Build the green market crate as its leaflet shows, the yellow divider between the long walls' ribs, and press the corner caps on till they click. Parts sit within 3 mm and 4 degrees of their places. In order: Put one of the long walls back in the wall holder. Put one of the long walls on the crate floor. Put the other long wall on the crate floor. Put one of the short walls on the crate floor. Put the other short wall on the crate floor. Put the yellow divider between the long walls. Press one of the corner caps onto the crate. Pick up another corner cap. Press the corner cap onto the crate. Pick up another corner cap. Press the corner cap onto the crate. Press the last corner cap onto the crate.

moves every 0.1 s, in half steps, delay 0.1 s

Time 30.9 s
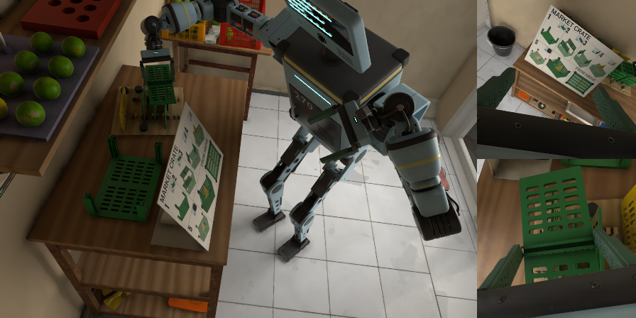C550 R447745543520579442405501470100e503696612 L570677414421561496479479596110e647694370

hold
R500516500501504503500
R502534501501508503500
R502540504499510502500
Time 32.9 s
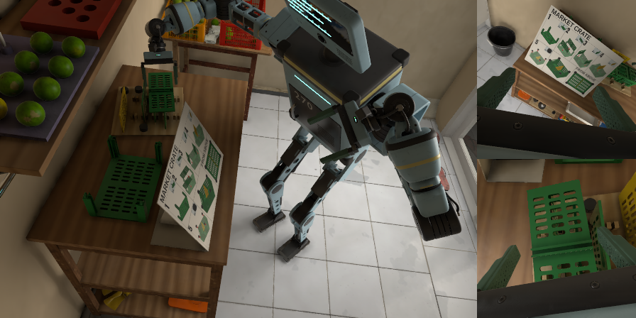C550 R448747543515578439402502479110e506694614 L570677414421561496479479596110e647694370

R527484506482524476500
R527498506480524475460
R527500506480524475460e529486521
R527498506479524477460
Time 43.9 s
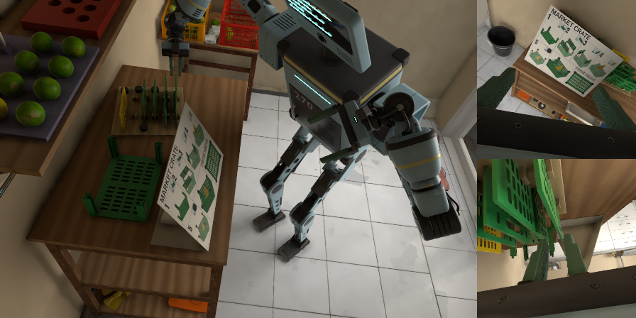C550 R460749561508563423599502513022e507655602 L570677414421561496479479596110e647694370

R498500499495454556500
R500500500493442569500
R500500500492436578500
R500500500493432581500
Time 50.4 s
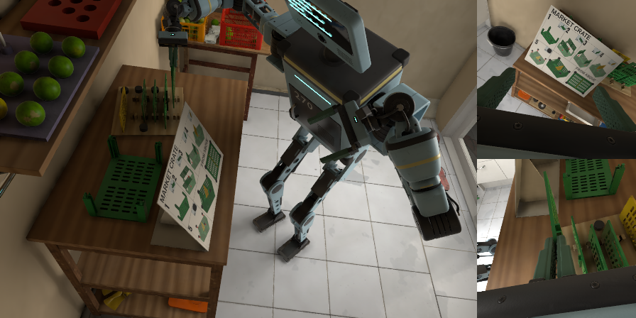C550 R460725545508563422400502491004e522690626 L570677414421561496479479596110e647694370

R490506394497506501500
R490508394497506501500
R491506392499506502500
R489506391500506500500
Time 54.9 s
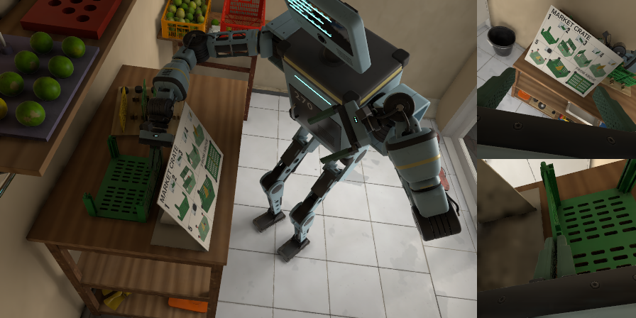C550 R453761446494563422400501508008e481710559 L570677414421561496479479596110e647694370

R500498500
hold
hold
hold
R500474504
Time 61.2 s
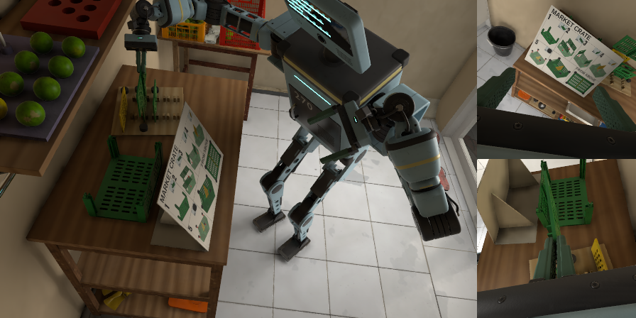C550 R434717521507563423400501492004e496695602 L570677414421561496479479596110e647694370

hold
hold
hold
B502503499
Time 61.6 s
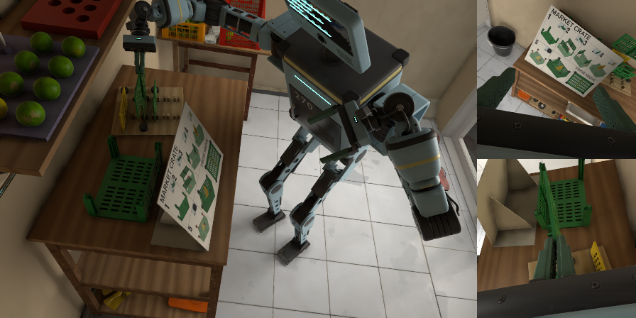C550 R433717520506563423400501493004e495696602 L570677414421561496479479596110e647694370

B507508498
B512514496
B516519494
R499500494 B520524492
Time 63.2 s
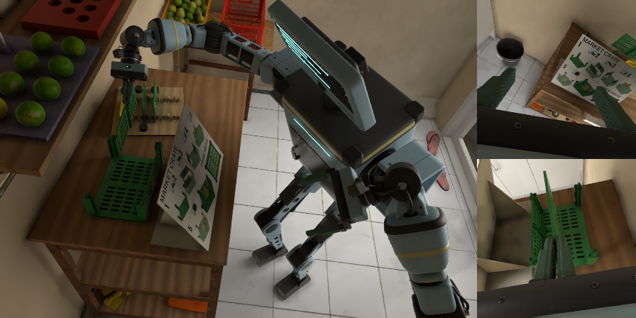C550 R429717478499563422400501503004e499696556 L556677360421561504488479597110e629694311

B509511496
B504505498
hold
hold
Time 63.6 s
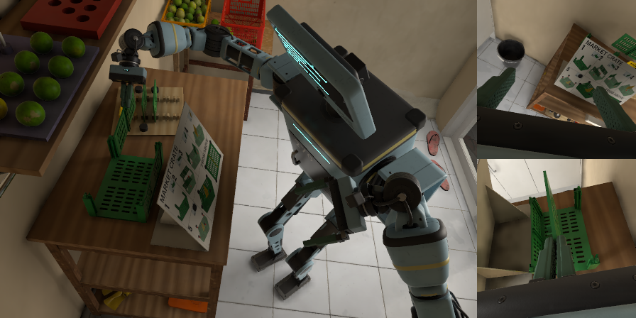C550 R429717475498563422400501504004e499696550 L554677356421561504489479597110e626694304

hold
hold
hold
hold
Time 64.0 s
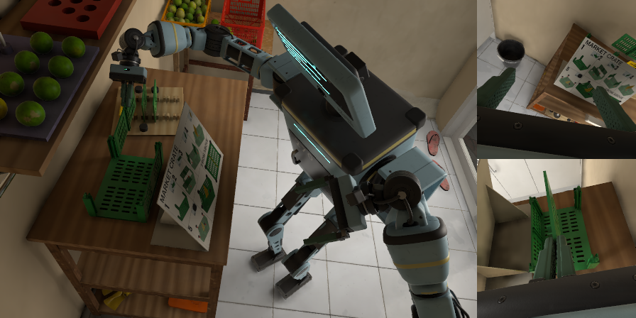C550 R429717476498563422400501504004e499696551 L554677356421561504489479597110e626694304

hold
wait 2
Re501486503
hold
Re503482504
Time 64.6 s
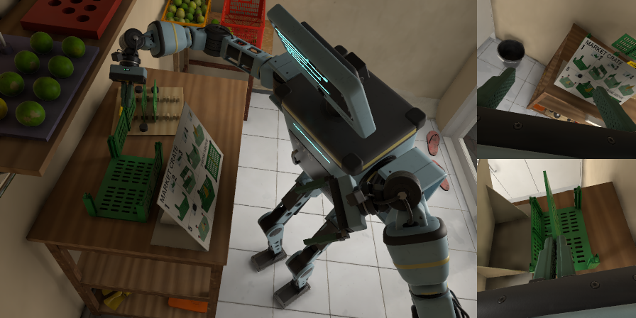C550 R429717475498563422400501503004e499694551 L554677356421561504489479597110e626694304

hold
Re503484504
hold
Re499484502
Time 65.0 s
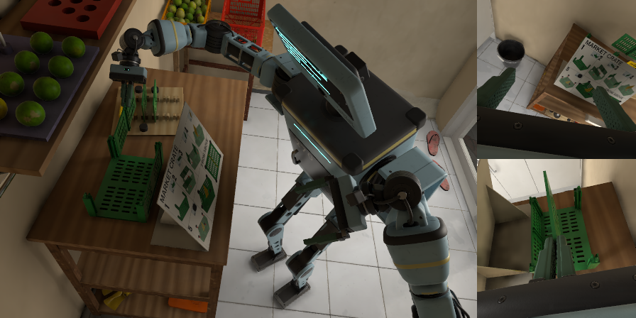C550 R429717476498563422400501504004e500691551 L554677356421561504489479597110e626694304

hold
Re502482501 Le500500500
hold
Re502482501 Le500500500
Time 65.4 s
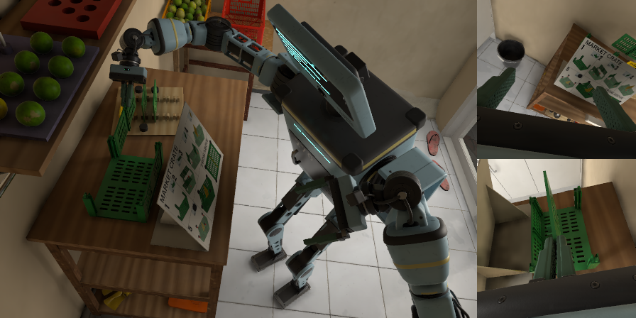C550 R429717475498563422400501504004e500688551 L554677356421561504489479597110e626694304

hold
R499498502e503482499 Le500500500
Re504480497
hold
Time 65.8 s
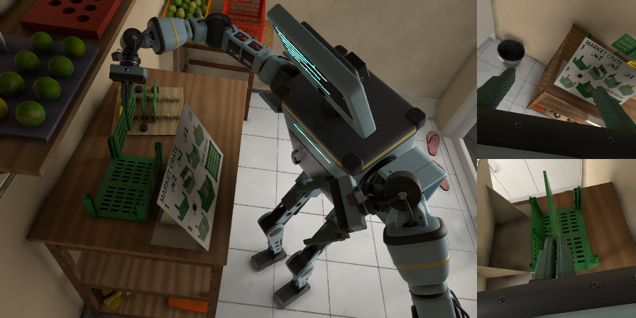C550 R429717476498563422400501503004e500685551 L554677356421561504489479597110e626694304

Re504484497
R500500500
hold
hold
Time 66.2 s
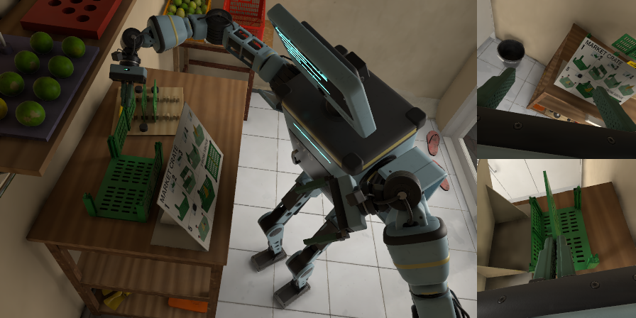C550 R429717476498563422400501503004e500682551 L554677356421561504489479597110e626694304

hold
R484508483
R468520461500502500500e469498464
R452530440500504500500e454502445
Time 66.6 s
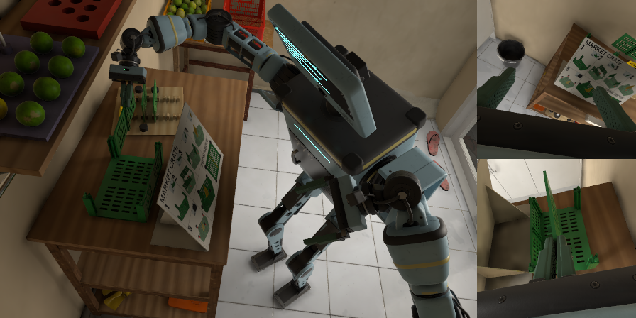C550 R428718475498563422400501504004e499681549 L554677356421561504489479597110e626694304

R441536430
R436536423499504502500
R439538426
R449530441501504503500
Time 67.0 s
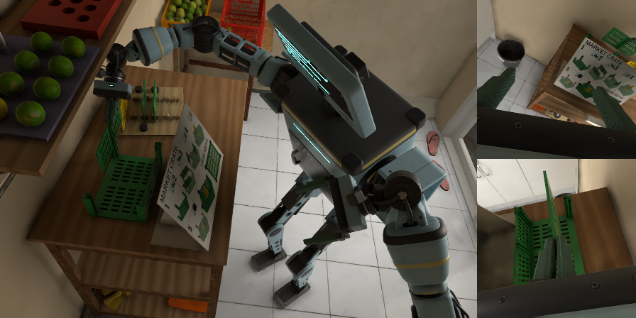C550 R416725460497563422400502506004e489682534 L554677356421561504489479597110e626694304

R464522457
R480510478
hold
hold
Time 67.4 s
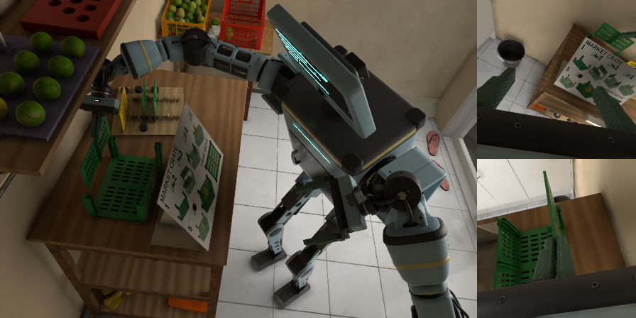C550 R408731450495563423400501507004e482685521 L554677356421561504489479597110e626694304

R500498500
R499502497
R495514493499500497500
R492526489
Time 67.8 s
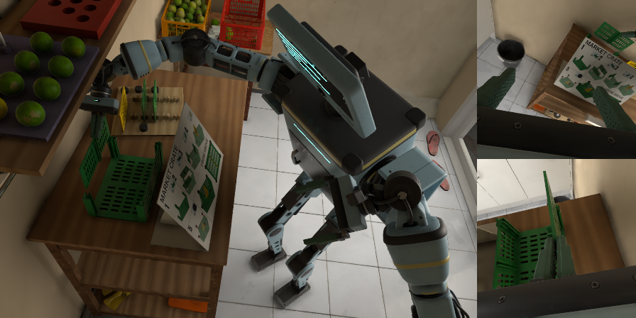C550 R408731450495563422400501507004e482685521 L554677356421561504489479597110e626694304

R493528492499500497500
R497526496
R500522500
R500518500
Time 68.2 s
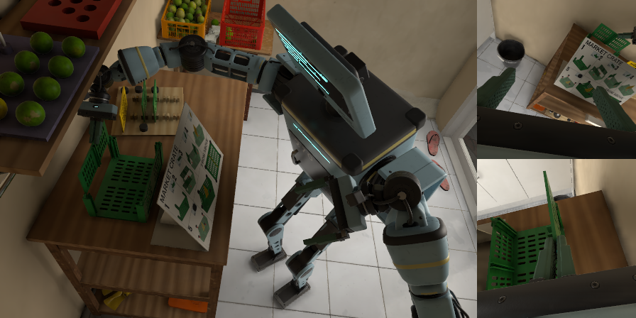C550 R407737448496563422400502507004e481689517 L554677356421561504489479597110e626694304

R500512500
hold
hold
hold
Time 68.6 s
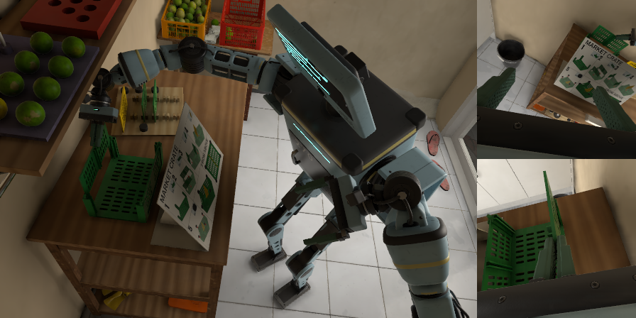C550 R407739448496563422400503508004e481690517 L554677356421561504489479597110e626694304

R500520500
R500544500
R498568499
R498576499e495536479
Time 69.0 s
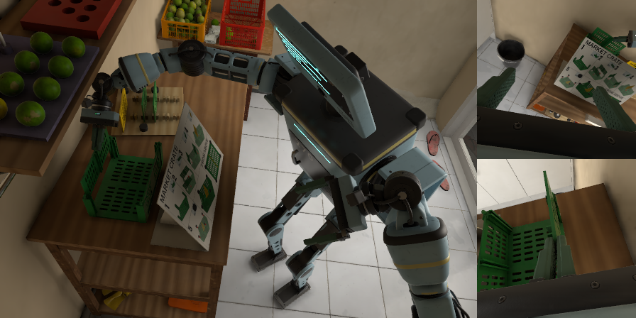C550 R407745448496563422400503508004e481692516 L554677356421561504489479597110e626694304

R501574498
R501560498
R500542500
R500526500
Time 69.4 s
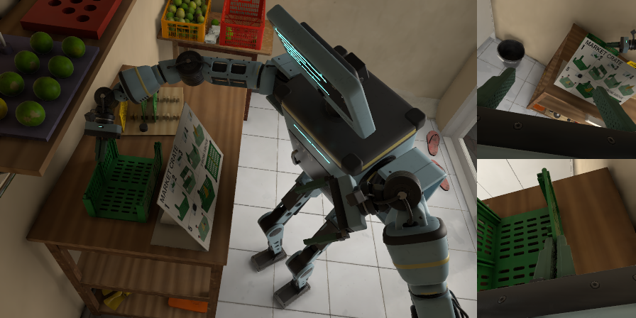C550 R407760448496563422400503508004e480700512 L554677356421561504489479597110e626694304

R500512500
hold
hold
hold
R500504500500500500518
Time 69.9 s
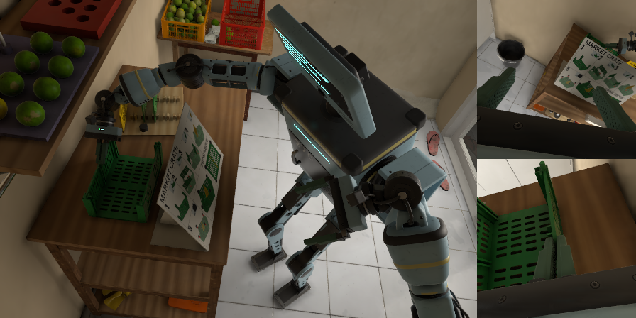C550 R407762448496563422400502508004e480702511 L554677356421561504489479597110e626694304

hold
hold
hold
hold
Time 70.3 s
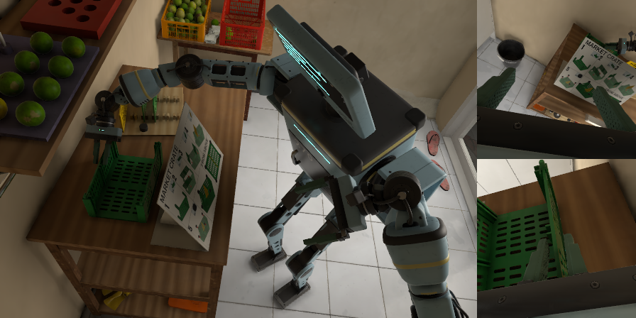C550 R407762448496563422400502508022e480702511 L554677356421561504489479597110e626694304

hold
R500474504
R501448512
R506430532502500501500
R513432554504498500522
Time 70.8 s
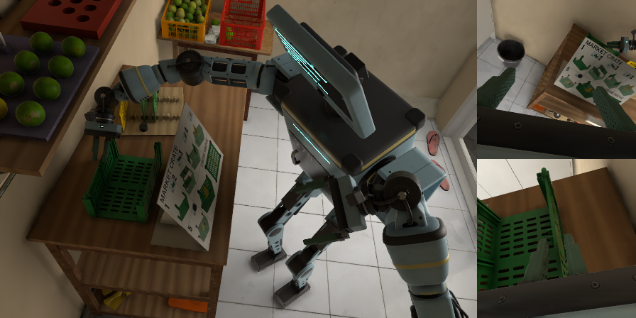C550 R407755450495563422400502508022e481696516 L554677356421561504489479597110e626694304

R517452578509496500500
R523482597514494498500
R525498605516492499500e525476553
R526502607515492501500
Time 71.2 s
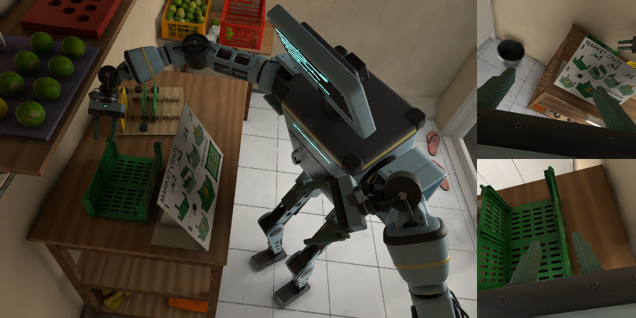C550 R410747465497568426400501505044e484691526 L554677356421561504489479597110e626694304

R525500605513494500500
R527502606514494498500
R526500607516494499500
R525500607516492499500
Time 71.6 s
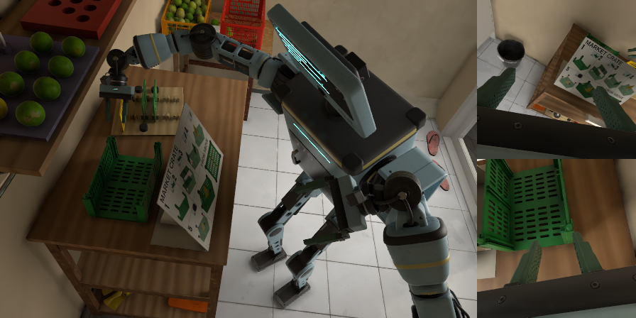C550 R416747491500576435400500500044e491688540 L554677356421561504489479597110e626694304

R525500605515492501500
R525500605515494501500
R526498607516494499500
R525500607516494499500
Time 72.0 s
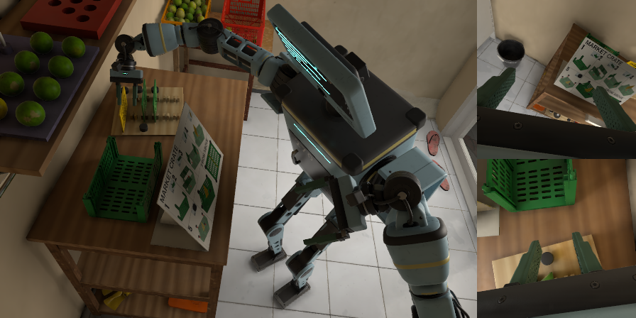C550 R421746514503583444400500495044e497688548 L554677356421561504489479597110e626694304

R525500607515494501500
R526500600513494500500
R521498582512494499500
R513498558509496500500
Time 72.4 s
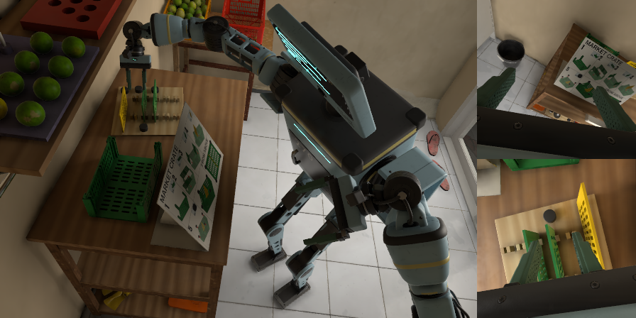C550 R426746534504588452400500491044e500689551 L554677356421561504489479597110e626694304

R507500530
R502502510503500499500
hold
R498500499
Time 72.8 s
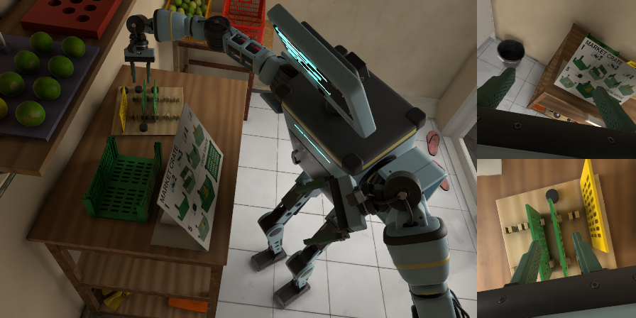C550 R428746542505590456401500489044e501689552 L554677356421561504489479597110e626694304

hold
hold
R502522487500500500478
R505544478
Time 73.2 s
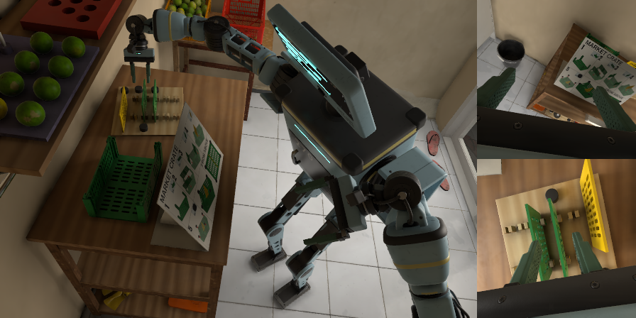C550 R428746542505590456401500490043e500690552 L554677356421561504489479597110e626694304

R505556476
R504558479497500501500
R502552487
R500540496
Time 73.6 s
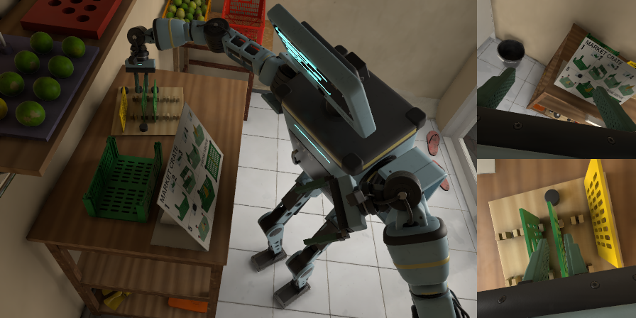C550 R429759537505589455401501489022e500693552 L554677356421561504489479597110e626694304

R500522500
hold
hold
R500498500500500500478
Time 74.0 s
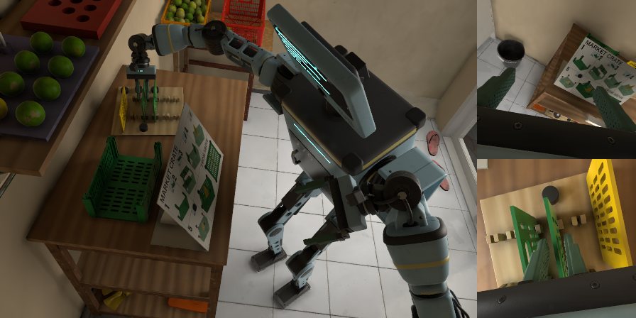C550 R429763537505589455401500490022e500693551 L554677356421561504489479597110e626694304

hold
hold
hold
hold
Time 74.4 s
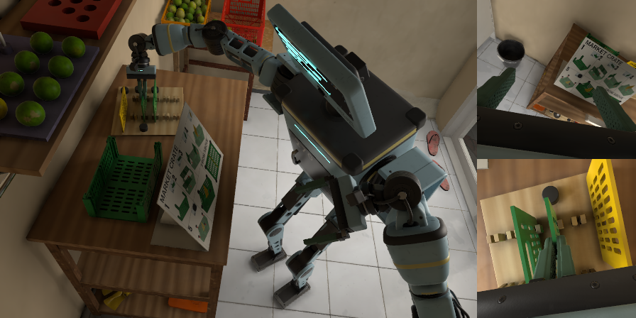C550 R429762537505589455401500490004e500693551 L554677356421561504489479597110e626694304

hold
R500474500
R500442500
R500414500
R503398499
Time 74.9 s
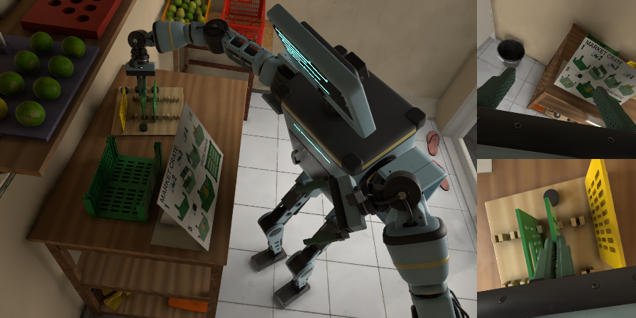C550 R429754537505589455401500490004e502691554 L554677356421561504489479597110e626694304

R501390498
R497394496501502498500
R482412487501512498500
R465434471500522500500
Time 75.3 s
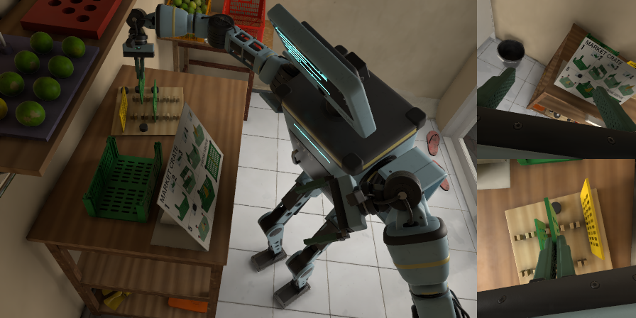C550 R429734537504590456400500490004e503688554 L554677356421561504489479597110e626694304

R452464462500530500500
R444484456500536500500
R441496457500538500500
R441496457500538500500
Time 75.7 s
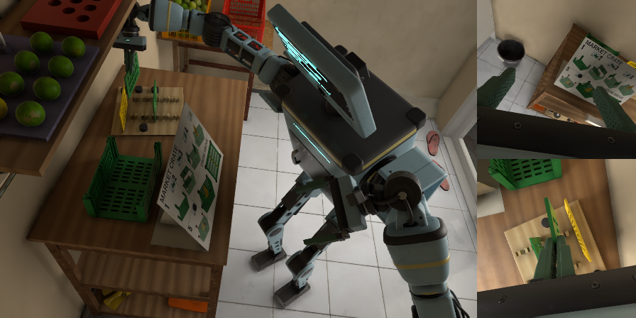C550 R419725529496590456401501511004e498684549 L554677356421561504489479597110e626694304

R444496456500538500500
R448496456500538500500e481484470 Le500500500
R455496457502538501500
R461496458502540501500
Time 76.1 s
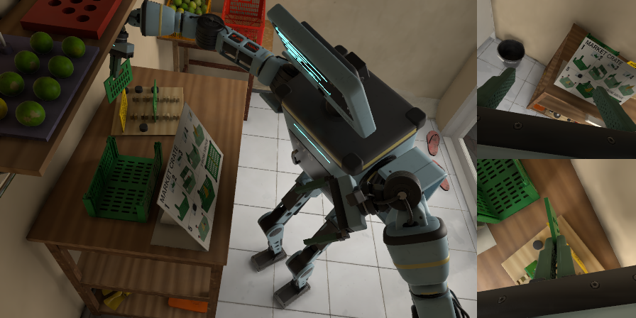C550 R406724518483590460409502542004e492680540 L554677356421561504489479597110e626694304

R471500456500538500500
R480502456499538502500
R489504456499538502500
R496506455500538500500
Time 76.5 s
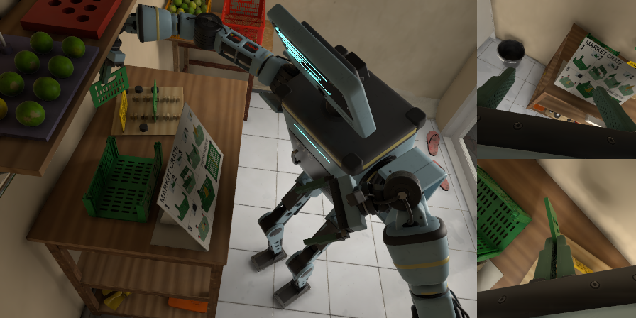C550 R401724510474590466423501563004e492680539 L554677356421561504489479597110e626694304

R505506455500538500500
R515508454500538500500
R523512454498538499500
R531512453498538499500
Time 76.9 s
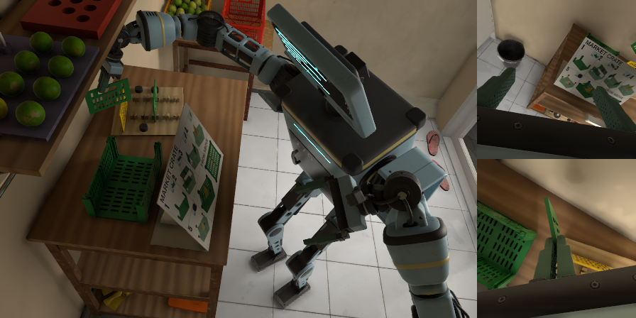C550 R402726500465590475444501583004e493679541 L554677356421561504489479597110e626694304

R540512453499538497500
R547514452501538498500
R551516452501538498500e499508502
R552516450498538499500e496510498
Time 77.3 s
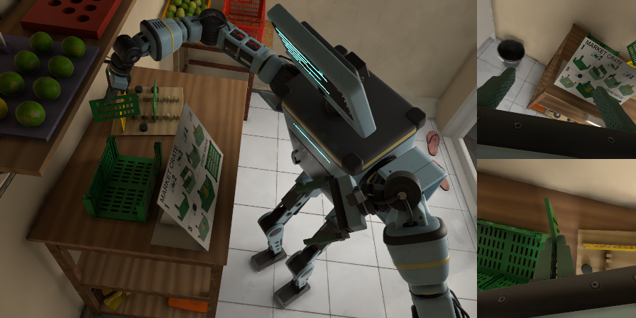C550 R410729490460590486469501595004e495678543 L554677356421561504489479597110e626694304

R551516452498540499500
R549512453501538498500
R540512460501530498500
R531510471500522500500
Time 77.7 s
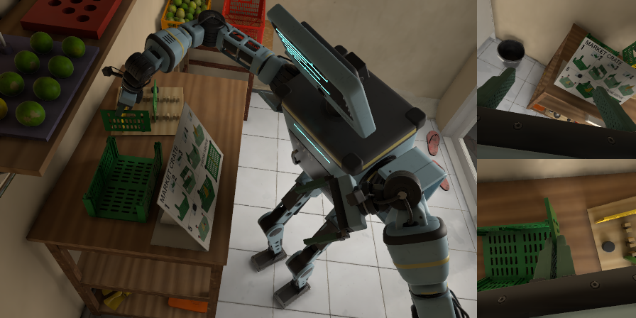C550 R422732479458591499499501600004e493678540 L554677356421561504489479597110e626694304

R516506486498512499500
hold
hold
R500500500500500500500
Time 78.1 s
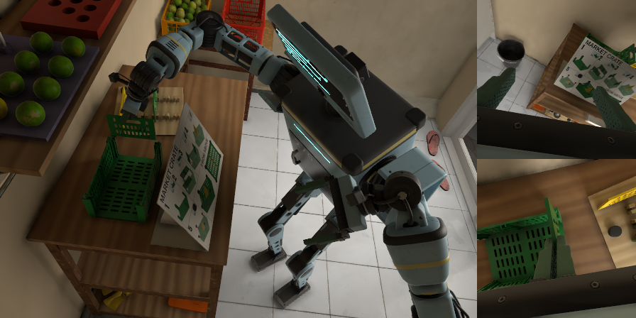C550 R425733476458591502507501600004e492678539 L554677356421561504489479597110e626694304

hold
hold
R501510498502500501500
R502522496503500504500
R502524496503500504500
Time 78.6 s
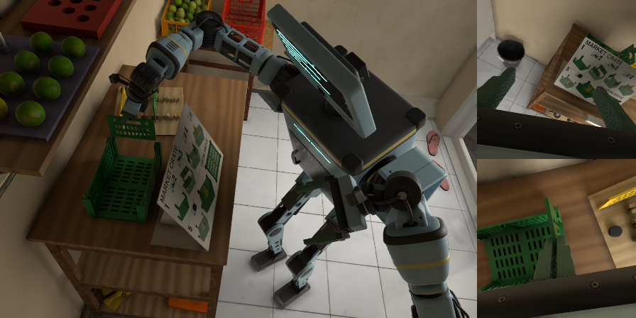C550 R426735476458591502507501600004e492678538 L554677356421561504489479597110e626694304

R500520500
R499520502
R500518500
R500510500
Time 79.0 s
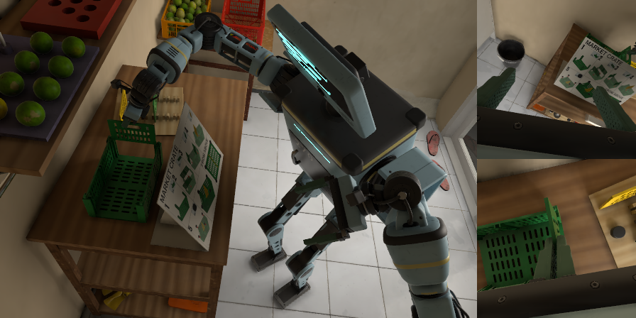C550 R426740476457590503507500600004e491679538 L554677356421561504489479597110e626694304

hold
hold
hold
R500522500
R500546500
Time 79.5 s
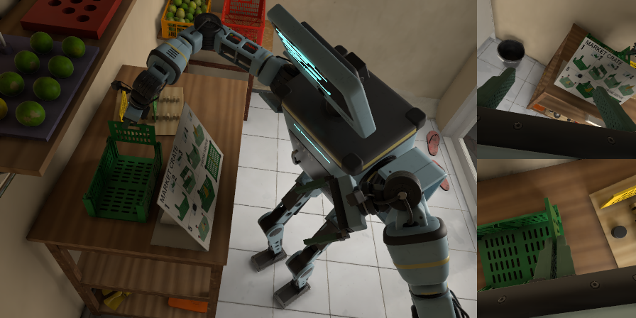C550 R426741475456590503507500600004e491680538 L554677356421561504489479597110e626694304

R500568500e493514492
R500578500e490522488
R500574500e491530491
R499560502e494528495
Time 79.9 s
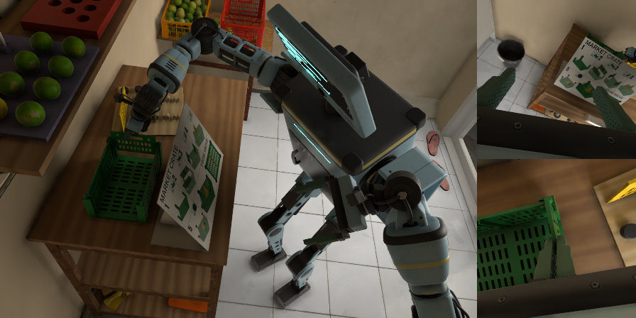C550 R426756476457590504507500600004e490683536 L554677356421561504489479597110e626694304

R500540500
R500526500
R500512500
hold
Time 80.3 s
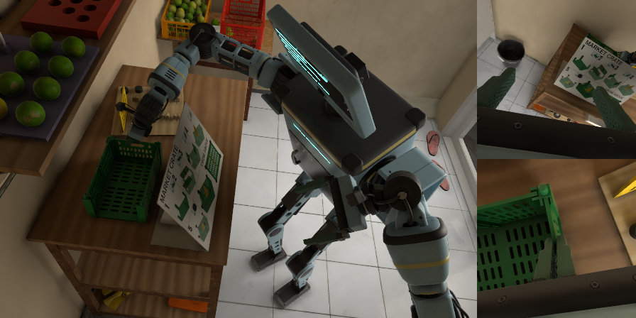C550 R426763476457590503507500600004e489687535 L554677356421561504489479597110e626694304

hold
R500504500500500500518
hold
hold
hold
